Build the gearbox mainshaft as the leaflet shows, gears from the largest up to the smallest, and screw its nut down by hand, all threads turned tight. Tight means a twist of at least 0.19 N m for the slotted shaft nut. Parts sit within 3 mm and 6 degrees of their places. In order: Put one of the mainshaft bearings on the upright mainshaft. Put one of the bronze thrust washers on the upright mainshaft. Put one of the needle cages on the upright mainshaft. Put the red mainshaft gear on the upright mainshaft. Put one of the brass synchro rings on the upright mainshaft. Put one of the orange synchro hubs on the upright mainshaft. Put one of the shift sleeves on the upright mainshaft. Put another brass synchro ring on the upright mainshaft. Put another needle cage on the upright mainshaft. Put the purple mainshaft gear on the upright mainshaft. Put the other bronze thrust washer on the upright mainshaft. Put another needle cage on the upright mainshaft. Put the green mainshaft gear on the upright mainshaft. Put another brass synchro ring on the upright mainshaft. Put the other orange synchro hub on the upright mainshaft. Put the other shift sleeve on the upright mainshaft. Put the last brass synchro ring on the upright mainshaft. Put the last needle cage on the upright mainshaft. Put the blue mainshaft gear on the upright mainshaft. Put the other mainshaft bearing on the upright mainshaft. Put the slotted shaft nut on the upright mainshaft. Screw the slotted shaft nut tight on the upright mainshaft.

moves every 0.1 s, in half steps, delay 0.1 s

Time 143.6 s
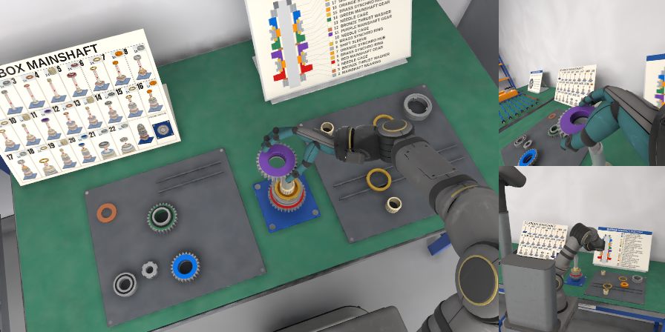C565 R506690337425550456445490583067t512501605i517575606m502588605e567633270

hold
hold
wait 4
R500498500
hold
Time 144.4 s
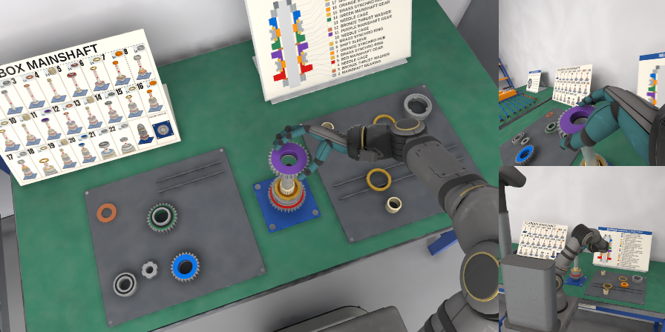C565 R510691338425550456445490583067t513501605i517575606m502587605e569634270

Rt501524499
hold
hold
R500510498504500498500
R500524498506500496500
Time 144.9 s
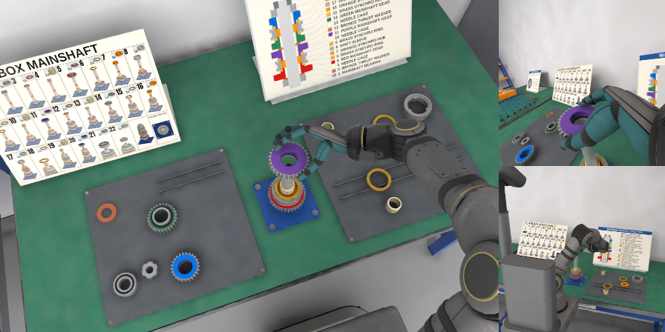C565 R510691338425550457445490583067t512501605i517575606m503588605e569634270

R502532498
R502534500
R502536500
R500536500500500498500
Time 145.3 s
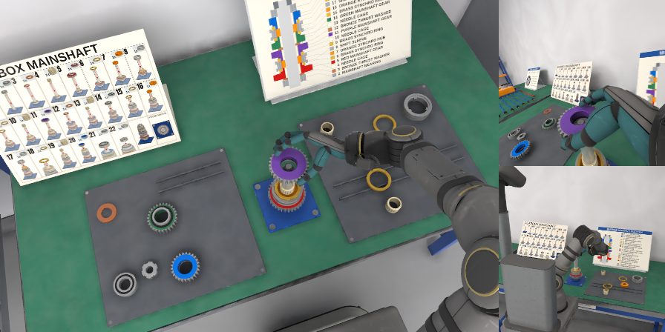C565 R510698338426552458445489583067t511501605i517575606m503588605e570636272

R500536500
R500538500
R502548500
R502558500t504524499
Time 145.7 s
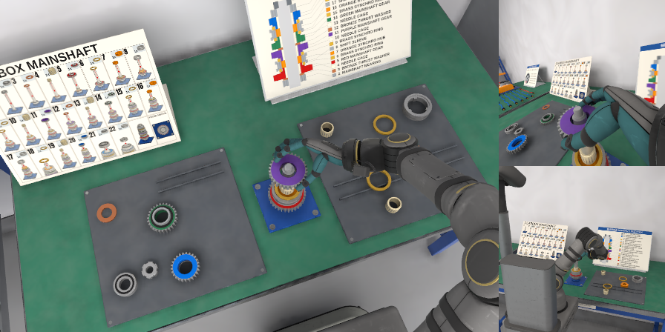C565 R510705338426553458445489583067t511501605i517575606m503588605e572639275

R502560498
R502554498
R502544500
R502536500
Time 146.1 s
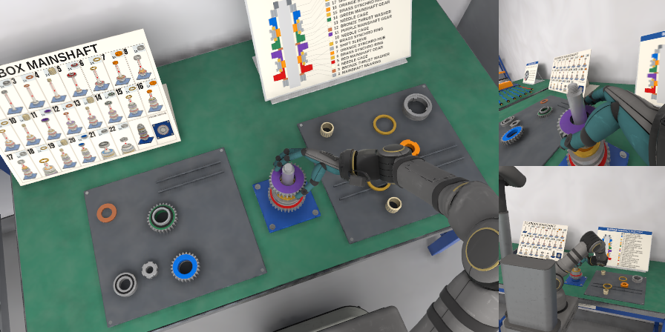C565 R510716337426553458445489583067t513501605i517575606m503587605e575644279

R502532500
R500528500
R500518500
hold
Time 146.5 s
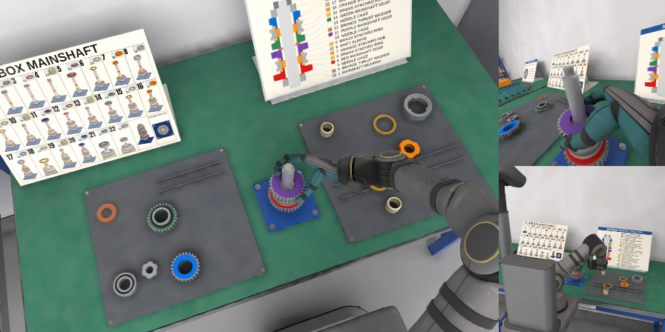C565 R510722337426553458445489583067t513501605i517575606m503587605e577648282

hold
hold
R500498500t501519500i499491500m502490501
Rt500506500i500497500m501496500
Rt500499500i500501500m500501500
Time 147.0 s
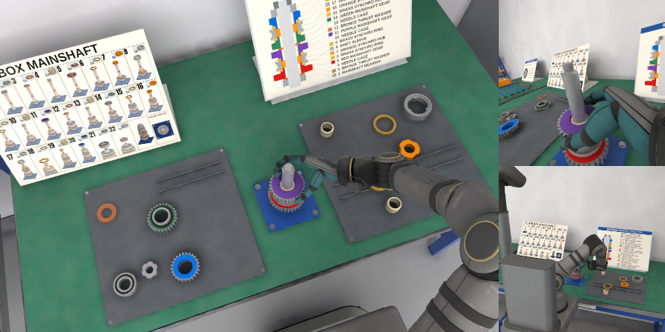C565 R510723337426553458445490583067t512501605i517575606m503588605e577649283

Rt501499500i500502500m500501500
Rt501498500i500503500m500502499
Rt501498500i500503500m500502499
Rt500494500i500507500m500506497
Rt500488497i500513497m501509495
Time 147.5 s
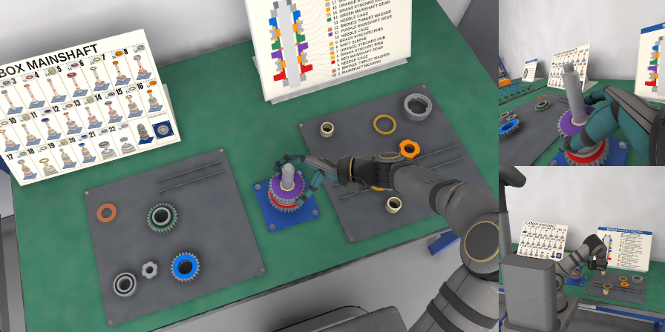C565 R510722337426553458445489583073t513498605i517577606m502590605e577649283

Ri500512497m501506497
Ri501508497m501502499
Rm500498501
Rm500496502
